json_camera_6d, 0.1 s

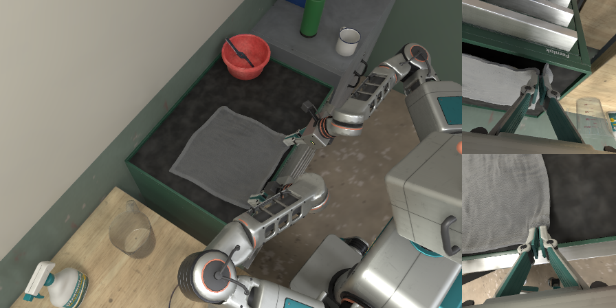R 196 -46 1248, -47 16 87, 51 -75 42, 4. L 72 143 1144, -47 18 86, -48 77 -42, 3. Camera 1126, 0 -48 -88
{"right": {"position": [0.196, -0.046, 1.248], "rotation": [-0.722, -0.637, -0.270, 0.509, -0.753, 0.416], "gripper": 0.004}, "left": {"position": [0.072, 0.143, 1.144], "rotation": [0.735, 0.619, 0.277, -0.484, 0.765, -0.425], "gripper": 0.003}}

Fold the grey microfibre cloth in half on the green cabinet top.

{"right": {"position": [0.206, -0.037, 1.244], "rotation": [-0.740, -0.629, -0.236, 0.509, -0.754, 0.415], "gripper": 0.003}, "left": {"position": [0.081, 0.152, 1.140], "rotation": [0.748, 0.621, 0.233, -0.499, 0.759, -0.418], "gripper": 0.003}}
